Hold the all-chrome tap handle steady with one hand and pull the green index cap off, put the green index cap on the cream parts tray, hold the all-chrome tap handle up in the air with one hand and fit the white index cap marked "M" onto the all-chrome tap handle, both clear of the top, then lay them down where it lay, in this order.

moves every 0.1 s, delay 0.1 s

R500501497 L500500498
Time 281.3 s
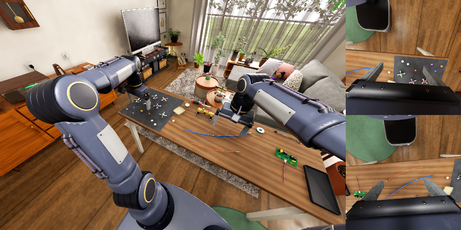C546 R559603329500600500413500549110e573535248 L451607374500600501413499549110e448535293

R499503500499502501500 L504502499500502500500
R494508504498506502500 L505506503500506500500
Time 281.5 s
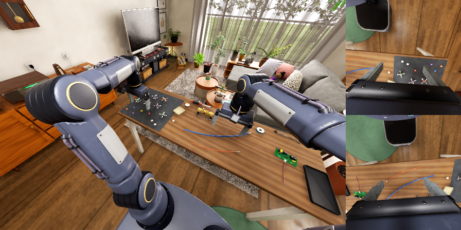C546 R559603330500600499414500550110e573535249 L451607374500600501414499550110e448535293

R486515509495512504500 L507511508500512500500
R478522515493518507462 L509517512500518500460
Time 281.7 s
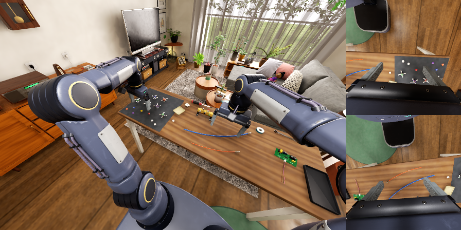C546 R556606332497600496418500557110e571536254 L452610376500600501418499558110e448536295

R473526519491521508500 L511521514499521500460
R471527520491523509500 L511522515500523500460
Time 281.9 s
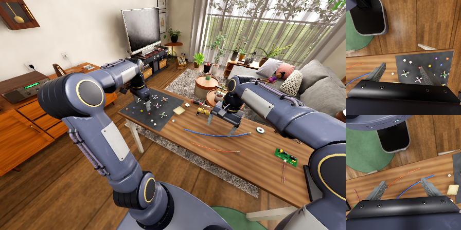C546 R550612336490599490428500570081e569540262 L454614379500600500428500570082e449537300

R470527519492523510500 L511521516500523500465
R469528520494524512500 L512521516500523500500
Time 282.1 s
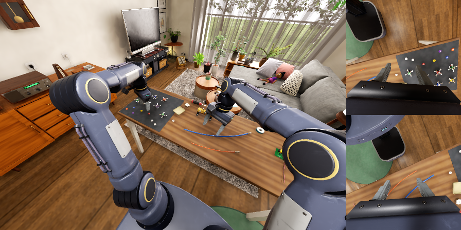C546 R543617341481597486442500581072e567544269 L456619383500600500442500581053e450539304

R470527521495523512500 L512521515500523500500
R470527522495523512500 L512522515501524500500
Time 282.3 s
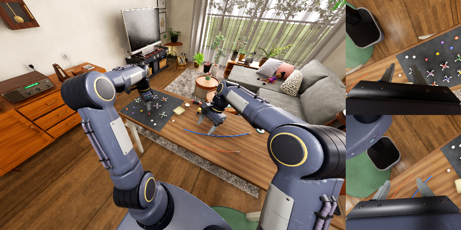C546 R536623346470594486457500590072e566549274 L459623387500600500457500590047e451541309

R469526522496523513500 L512522516501524500500
R469526523498524513500 L511521516500523500500
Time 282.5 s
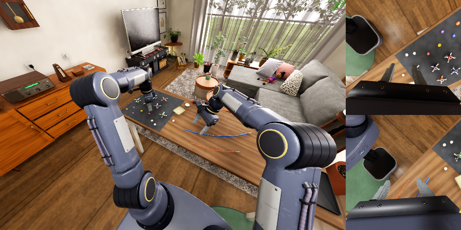C546 R529629351460591489473500596072e566553279 L461628391500600500474500597047e452544314

R469526524499524514500 L512521516500523500500
R469526525500524514500 L512522516500524500500
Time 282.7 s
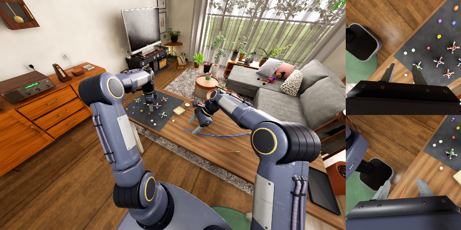C546 R522634356449586496491500600072e566557282 L463633394500600500492500600047e453547319

R471526525502524514500 L511522515500524500500
R471525525503523513500 L511521515501523500500
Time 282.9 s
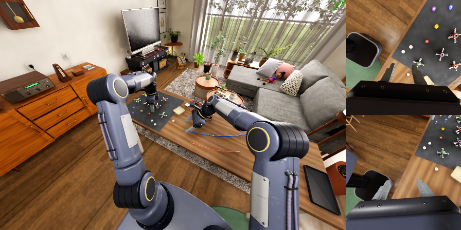C546 R516640362441581505509500600072e566560285 L465637398500600499510501600047e454550323

R471525526504524513500 L512521516501523500500
R473525526505524513500 L512521516500523500500
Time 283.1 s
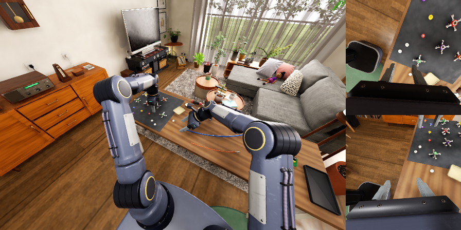C546 R509646368436575518527500596072e566563288 L468642402500600500528500596047e455554328

R473525526506524513500 L511522515500523500500
R473525527507524512500 L511522515501524500500
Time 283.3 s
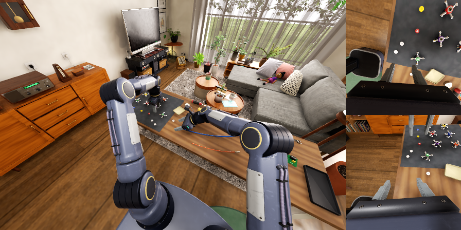C546 R502651374433567532543500590072e567568290 L470647406500600499544500590047e455559332

R476524525508523511500 L510521515501522500500
R478524521508522509500 L510519514500521500500
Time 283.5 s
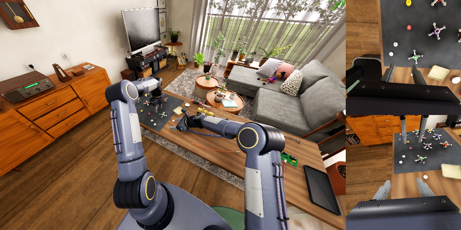C546 R497656380435560546558500582072e569574294 L472651410500600500559500581047e457563336

R480525518507520508500 L511518512500519500500
R483522514506516506500 L509515510501516500500
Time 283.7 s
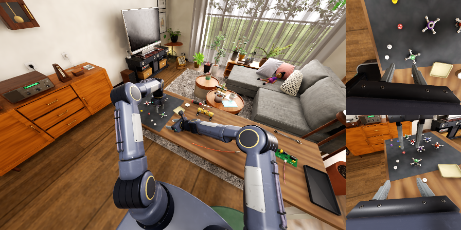C546 R491661385439554559570500572072e575587298 L474655413500600499570500571047e458568339

R488517513507514505500e500574515 L507512508501514500500
R489513512507513504500e487568511 L506511507500513500500
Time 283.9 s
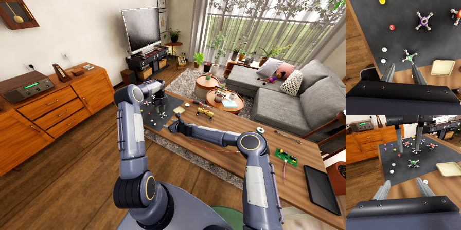C546 R488664389444549567577500564072e580604301 L475658415500600500578500563047e458571341

R490511512506512504500 L505510506500511500500
R493509508505510503500 L505508504500508500500
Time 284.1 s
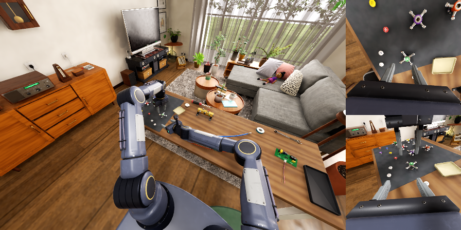C546 R486667392449544574582500557072e579617301 L476661417500600499583500556047e459574343

R497506503504506502500 L504505501501505500500
R500503501502503501500 L503502500
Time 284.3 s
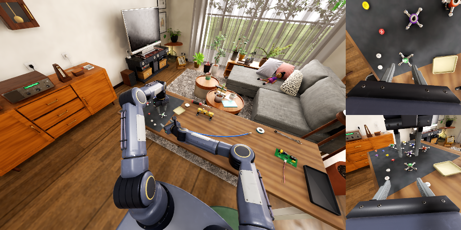C546 R485668393452542577585500553072e578623301 L477662418500600500585500552047e460576344

L501500498500501500500
L501500498
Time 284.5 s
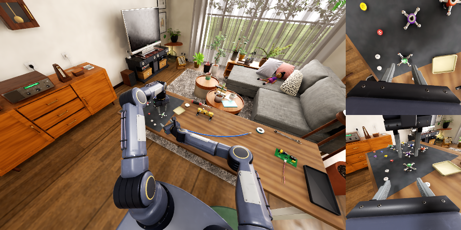C546 R485668394453541578586500552072e578624301 L477662418500600500586500552047e460576344

hold
hold
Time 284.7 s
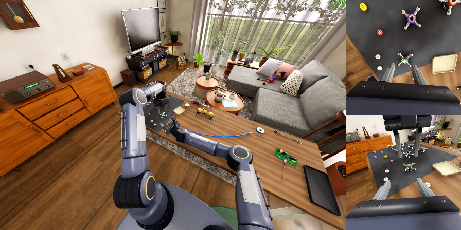C546 R485668394453541578586500552072e578624301 L477662418500600500586500552047e460576344

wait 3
L501500497
R501502496 L501500496
R501502495 L502500496
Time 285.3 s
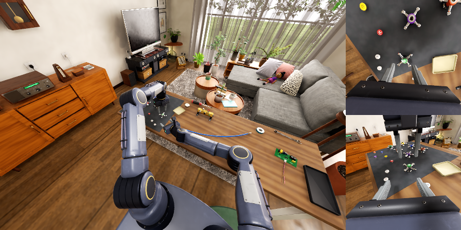C546 R485668394453541578585500552072e578624301 L477662418500600500586500552047e460576344

hold
L501500497
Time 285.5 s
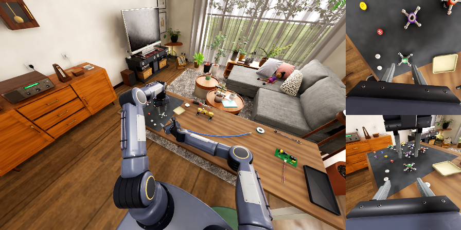C546 R485668393453541578586500552072e578624301 L477662418500600500586500552047e460576344

hold
hold
L502506499
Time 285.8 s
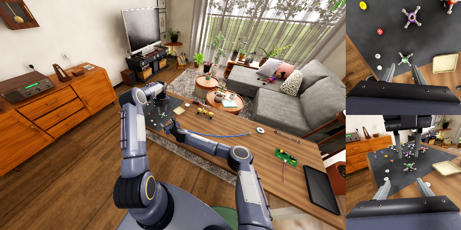C546 R485668393453541578586500552072e578624301 L477662418500600500586500552047e460576344

L502514500
R501502497 L502521500
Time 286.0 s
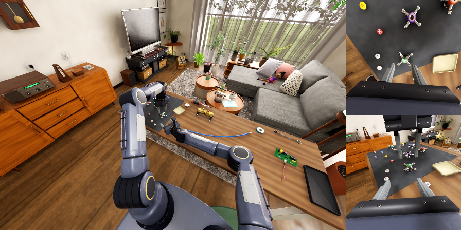C546 R485668393453541578585500552072e578624301 L477664418500600500586500552047e460577345

L502523500
L502522499
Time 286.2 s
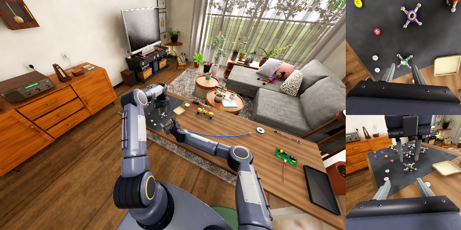C546 R485668393453541578585500552072e578624301 L478669419500600500586500552047e461580346

L501518498
L501514498
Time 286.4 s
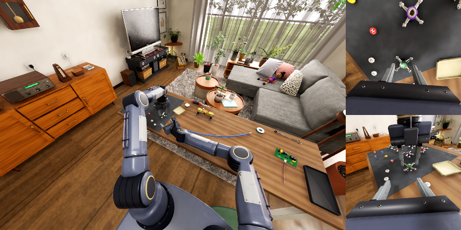C546 R485668393453541578585500552072e578624301 L478673419500600499586500552047e461583347

L501510498
L501506498
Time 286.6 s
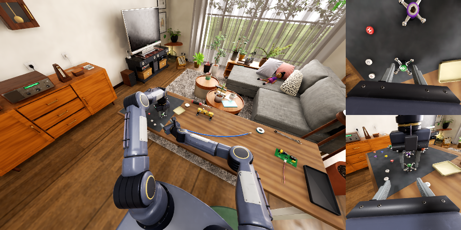C546 R485668393453541578585500552072e578624301 L478676419500600499586500552047e461583347

hold
hold
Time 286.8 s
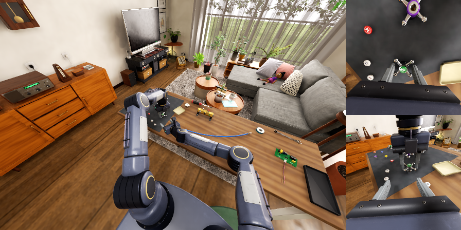C546 R485668393453541578585500552072e578624301 L478677419500600499586500552047e461584348

L501499497501500500460
L501499497500500500460
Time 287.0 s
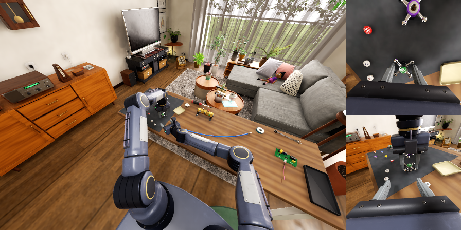C546 R485668393453541578585500552072e578624301 L478677419500600500586500552047e461584348

L500499498500500500460
L501500498500500500460
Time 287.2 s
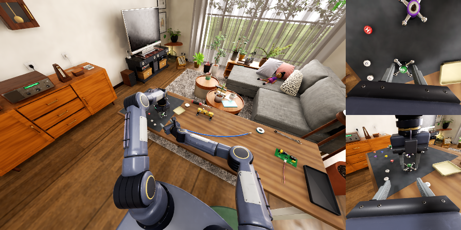C546 R485668393453541578585500552072e578624301 L478677419500600500586500552034e461584348

L501500497
hold
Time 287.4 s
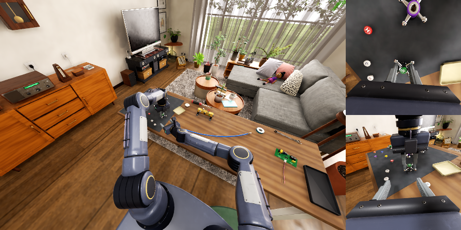C546 R485668393453541578585500552072e578624301 L478677419500600500585500552029e461584348

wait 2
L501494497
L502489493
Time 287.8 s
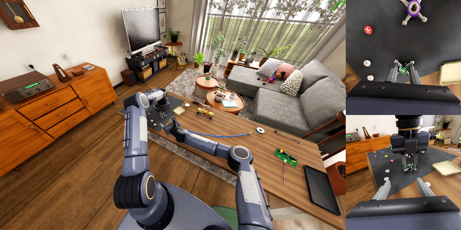C546 R485668393453541578585500552072e578624301 L478677419500600500585500552029e461583347

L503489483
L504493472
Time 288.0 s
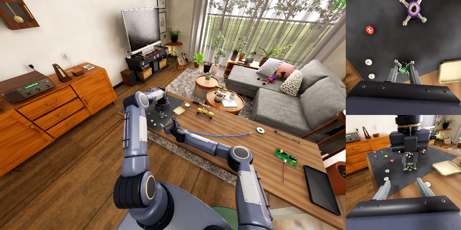C546 R485668393453541578585500552072e578624301 L478674417500600500585500552030e460580346

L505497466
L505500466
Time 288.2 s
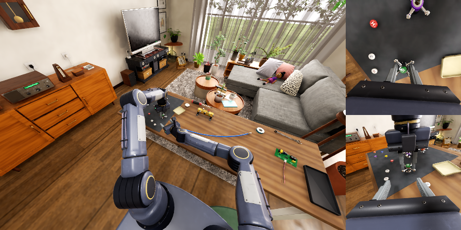C546 R485668393453541578585500552072e578624301 L479673411500600500586500552031e458573343

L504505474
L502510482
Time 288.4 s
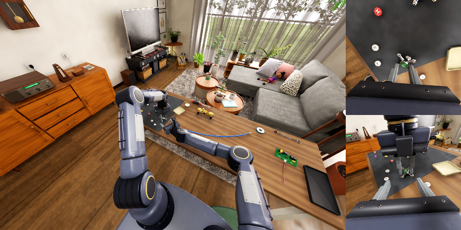C546 R485668393453541578585500552072e578624301 L480673405501600501586499552015e458570341

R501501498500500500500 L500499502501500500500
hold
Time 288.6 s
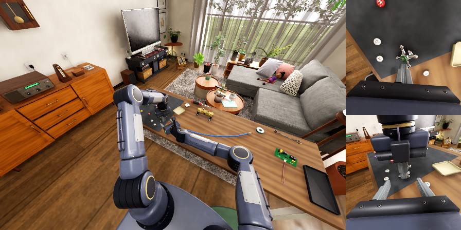C546 R485668393453541578585500552072e578624301 L480675402500600500586500552000e457570340

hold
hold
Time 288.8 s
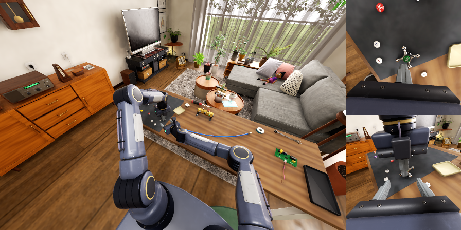C546 R485668393453541578585500552072e578624301 L480672404501600501586499552000e458570340

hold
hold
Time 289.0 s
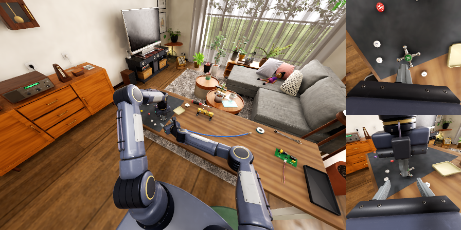C546 R485668393453541578586500552072e579624301 L480673404501600501586499552000e458570340

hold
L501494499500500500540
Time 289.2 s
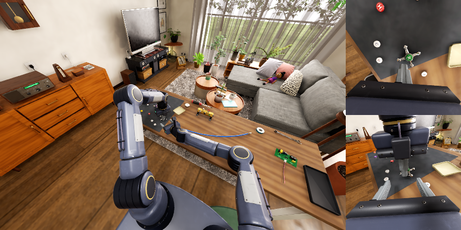C546 R485668393453541578586500552072e579624301 L480673404501600501586499552000e458570340

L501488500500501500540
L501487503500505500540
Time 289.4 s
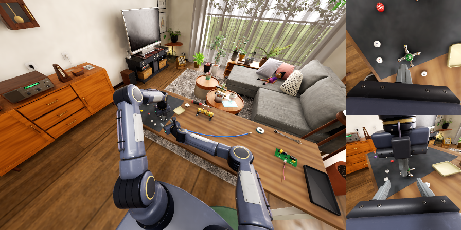C546 R485668393453541578586500552072e579624301 L480671405501600501586499552000e457569340

L500489506499510500540
R500502497 L500493509499515501540
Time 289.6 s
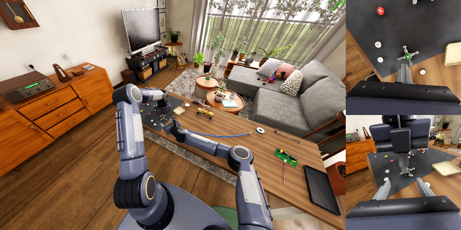C546 R485668393453541578586500552072e579624301 L480668406501600501588499547006e457569340

L500496510499516501533
L500497510500516500500
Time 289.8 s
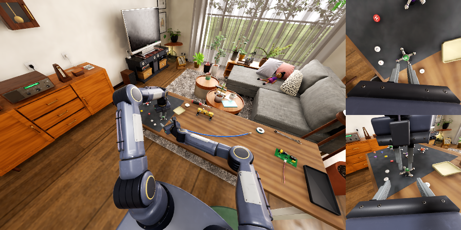C546 R485668393453541578586500552072e578624301 L480667408500600500593500536035e457571341

L499497510500515500500
L500498507500512500500
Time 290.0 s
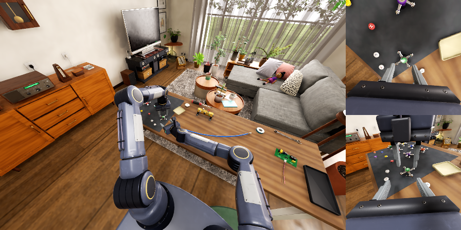C546 R485668393453541578586500552072e578624301 L479666411500600500597500525047e457573342

L501499504500508500500
hold
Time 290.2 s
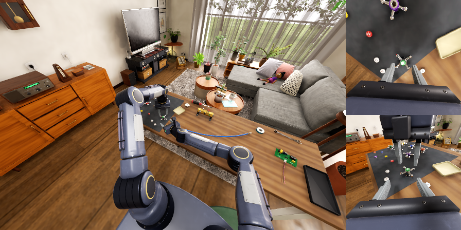C546 R485668393453541578586500552072e578624301 L479666413500600500599500517047e457574343

L502500499500501501500
hold
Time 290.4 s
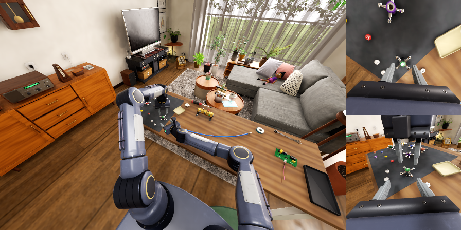C546 R485668393453541578586500552072e578624301 L479665413500600499599500515047e458575343

L501500498500500500500
hold
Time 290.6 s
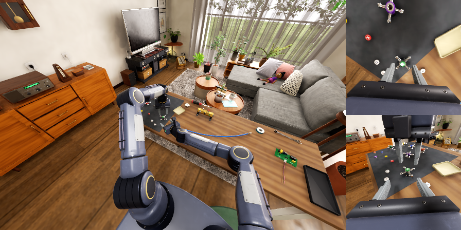C546 R485668393453541578586500552072e578624301 L479666413500600499599500515047e458575343

hold
hold
